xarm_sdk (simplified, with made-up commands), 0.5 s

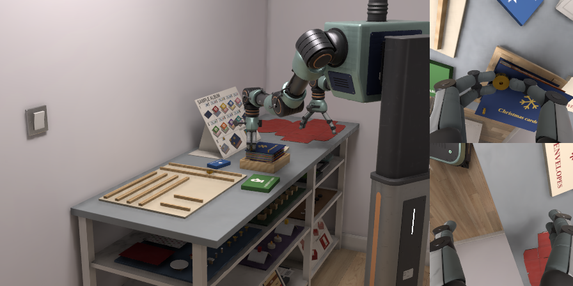R 639 -268 118, 0 -4 -100, 95 32 -1, 126, tips 0 -86 139, 12 85 140, -12 85 140. L 614 115 85, 0 1 -100, 82 -57 0, 20, tips 0 20 130, 12 -17 131, -12 -15 131. Base. Camera -1307 1383 741, 84 -48 -26, -49 -87 0
right.set_servo_cartesian([638.7, -267.6, 118.5, -179.5, 2.2, 108.5])
right.set_gripper_position(850)
right.move_thumb(0.0, -85.8, 138.6)
right.move_index(11.5, 84.6, 140.1)
right.move_middle(-11.5, 84.6, 140.3)
left.set_servo_cartesian([613.9, 114.7, 84.7, -179.9, -0.3, 55.1])
left.set_gripper_position(132)
left.move_thumb(0.0, 20.3, 129.6)
left.move_index(11.5, -17.2, 131.1)
left.move_middle(-11.5, -15.4, 130.6)
base.move(0.0, 0.0, 0.0)

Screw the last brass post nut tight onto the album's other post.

right.set_servo_cartesian([638.7, -267.5, 118.5, -179.4, 2.1, 108.5])
right.move_thumb(0.0, -86.2, 138.5)
right.move_index(11.5, 84.9, 140.4)
right.move_middle(-11.5, 84.9, 140.5)
left.set_servo_cartesian([614.0, 114.5, 84.8, -179.8, -0.1, -7.3])
left.set_gripper_position(14)
left.move_thumb(0.0, 15.4, 126.5)
left.move_index(11.5, -11.3, 128.8)
left.move_middle(-11.5, -10.3, 128.6)
base.move(0.0, -0.1, 0.0)
